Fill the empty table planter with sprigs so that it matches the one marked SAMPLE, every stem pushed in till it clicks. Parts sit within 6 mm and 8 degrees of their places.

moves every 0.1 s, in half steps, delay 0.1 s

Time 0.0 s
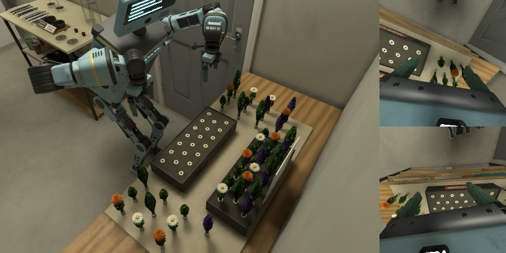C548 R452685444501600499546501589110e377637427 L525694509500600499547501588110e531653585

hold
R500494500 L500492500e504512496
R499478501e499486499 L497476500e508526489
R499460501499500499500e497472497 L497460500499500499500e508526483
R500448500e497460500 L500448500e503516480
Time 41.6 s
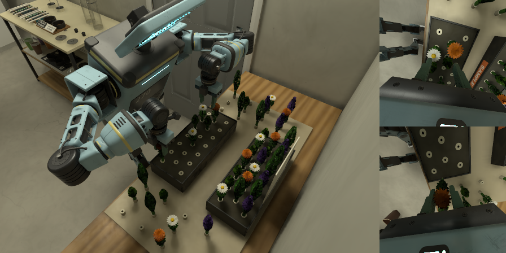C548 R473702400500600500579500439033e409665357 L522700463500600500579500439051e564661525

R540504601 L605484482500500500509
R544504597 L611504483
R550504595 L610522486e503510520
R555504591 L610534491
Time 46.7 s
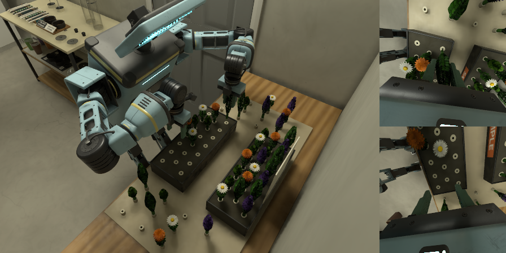C548 R487694411501600500579500439059e430657361 L545702463500600500579500439032e565663536

R491522390
R487522391
R484520391
R484516391
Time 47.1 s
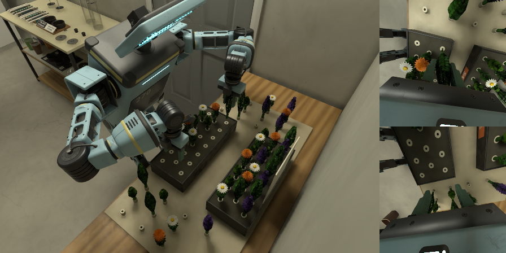C548 R485698387500600500579500439059e416662358 L545702463500600500579500439032e565663536

R487514389
R493512389e472502499
R497512391
R500514392
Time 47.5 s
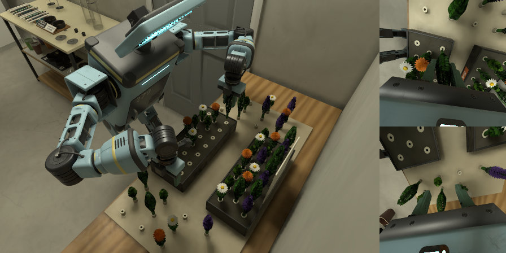C548 R482702363500600500579500439059e407664357 L545702463500600500579500439032e565662536

R497522391
R490530392
R483540399 L500500500
R476558413
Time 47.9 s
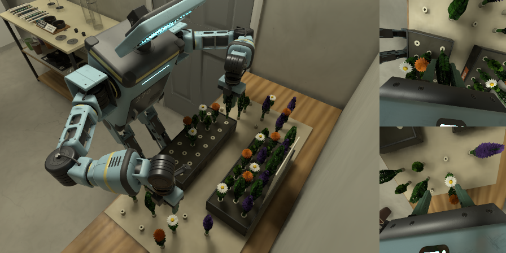C548 R480706340500600500579500439059e407666357 L545702463500600500579500439032e565662536

R472570428
R475576451
R484572472
R490558487
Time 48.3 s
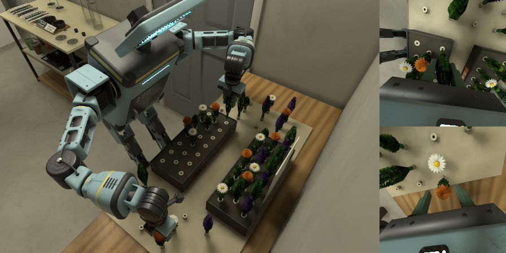C548 R475720325500600500579500439059e405671357 L545702463500600500579500439032e565662536

R498538497
R500518500
hold
hold
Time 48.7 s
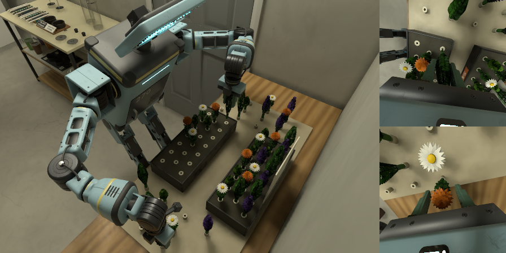C548 R474729323500600500579500439059e405674357 L545702463500600500579500439032e565662536

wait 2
R500500500500500500471 L499508498
L496516498
L496522498
L498520497
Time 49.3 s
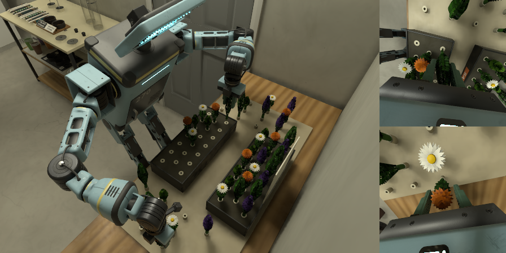C548 R474729323500600500579500439045e405674357 L544703463500600500579500439032e565663536

L500514497
R500502500 L500512500
L501514502
hold
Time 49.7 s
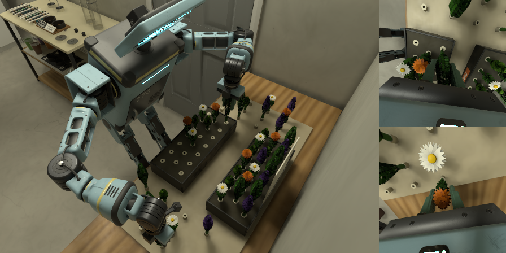C548 R474729323500600500579500439033e405674357 L544705462500600499579499439032e565664535

R503502500500500500497
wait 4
L503502500
L503492500
L500482500
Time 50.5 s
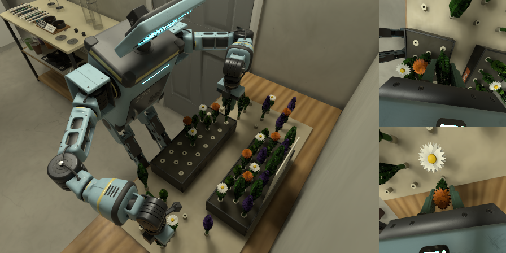C548 R474729323500600500579500439032e405674357 L544706462500600500579500439032e565665535

R500502500 L500478500
L500486500
hold
hold
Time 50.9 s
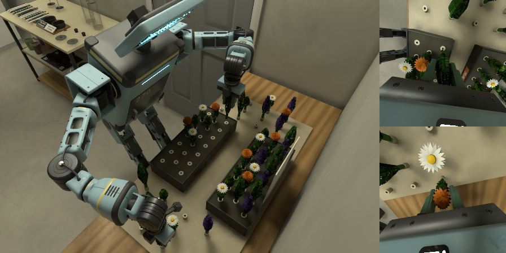C548 R474729323500600500579499439032e405674357 L544702463500600500579500439032e565663535

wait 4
L503508500
L506516501
L504522499
L500520497
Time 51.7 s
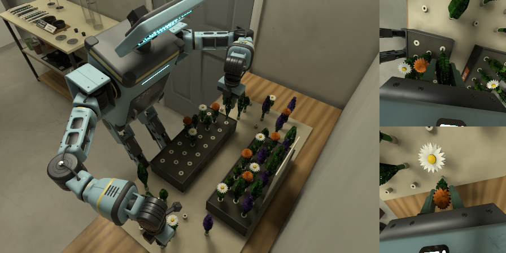C548 R474729323500600500579499439032e404674357 L545704463500600500579500439032e565664535

L499516498
L500510500
hold
hold
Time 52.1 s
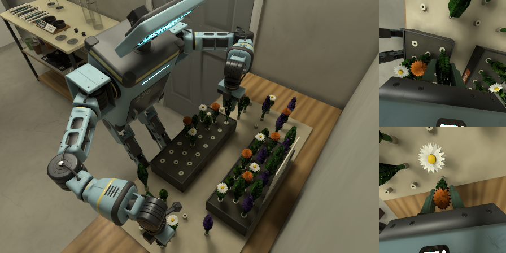C548 R474729323500600500579499439032e404674357 L545707462500600500579500439032e565666535

hold
R500490500 L500510500
R500476500 L500522500
R502458499e503478498 L500524500
R500446503 L500520500
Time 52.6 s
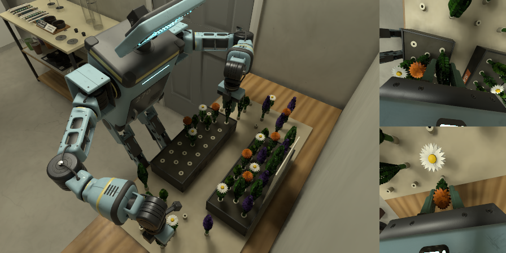C548 R474726323500600500579500439032e404673357 L545710462500600500579500439032e566667536

R499438516 L500514500
R500442533501500502500 L500514500500500500516
R505446559 L502512499
R509450584 L502506499
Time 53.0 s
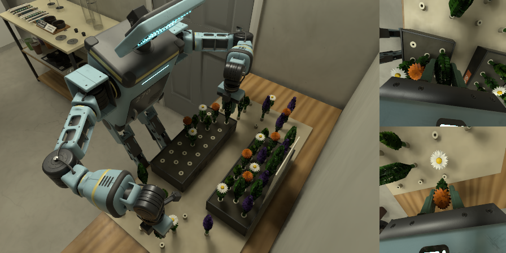C548 R473714327500600500579500439032e403668357 L545711463500600500579500439042e566668536

R517462601 L500492500
R523478606 L498490501
R532492607 L500488500
R536500606e527494499 L503484500e499484498
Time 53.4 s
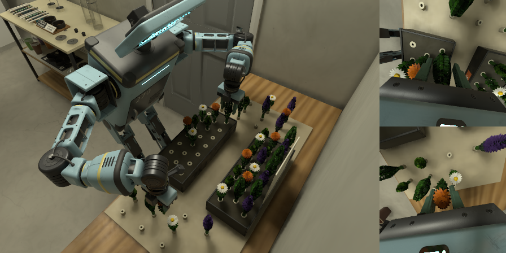C548 R477706347500600500579500439032e402666357 L545711462500600500579500439051e566668536

R535504607 L509466508
R530502608 L516450521
R524502610 L534446534
R520498608 L554454544
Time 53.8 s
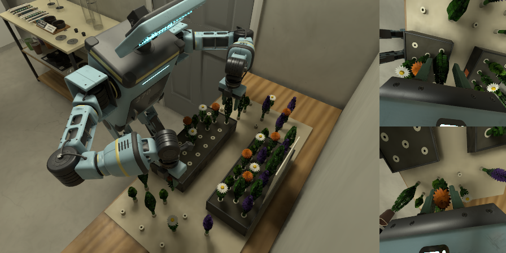C548 R484706369500600500579500439032e410666357 L546704464500600500579500439051e566664538

R522496607 L576474543
R523494609e564486511 L592492535501500502509
R523496609 L604512524
R522498604 L607528514
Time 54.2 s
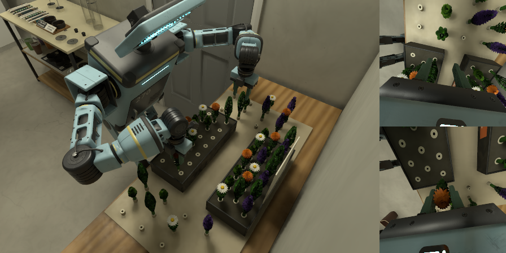C548 R489706393500600500579500439032e421665358 L562698473500600500579500439053e565663547

R519502594 L602546508e501514502
R517506578 L596558507500500497500e500516500
R510514553 L585568515
R506516531 L574574527
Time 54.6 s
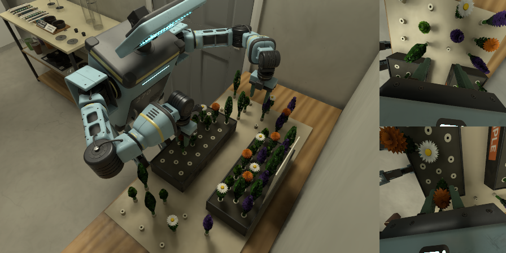C548 R493706413500600500579500439032e436663363 L583706475499600500579501439060e565666549

R503514513 L551580534
L532570531
R499500498500500500497 L516554521
L507536510
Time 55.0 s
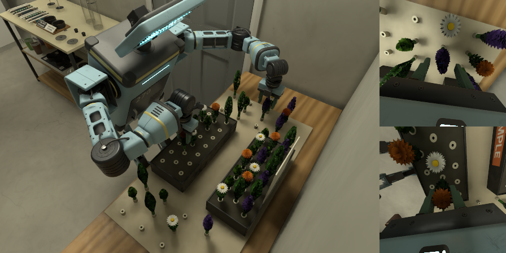C548 R494708417500600500579500439037e439664364 L595722482500600500579500439060e565672552

L501518502
R500500500500500500497 L500506500
hold
hold
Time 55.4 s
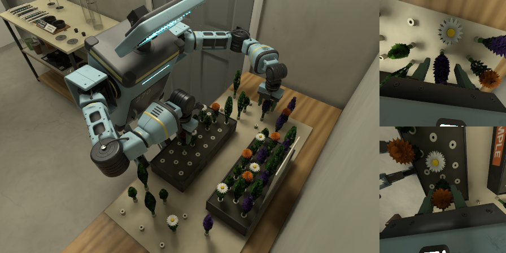C548 R494708417500600500579500439040e439664364 L596727483500600500579500439060e564674553

hold
R502508499500500500507 L499500498500500500471
R502516499
R500520500
R499520498
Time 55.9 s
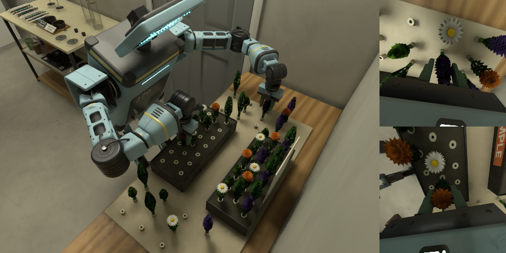C548 R494710417500600500579500439041e439665364 L596727483500600500579500439040e564674553

R499516498
R500510500
hold
R500502500
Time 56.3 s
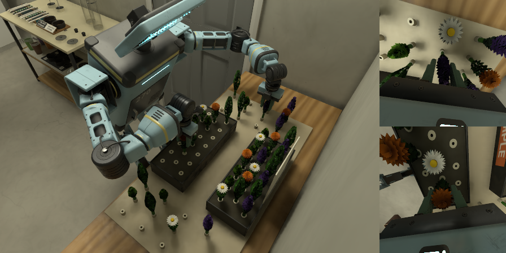C548 R494713417500600500579500439041e439667364 L596727483500600500579500439033e564674553

L500502500500500500497
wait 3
R500510500 L500490500
R500520500 L500476500
R498524501 L500456500
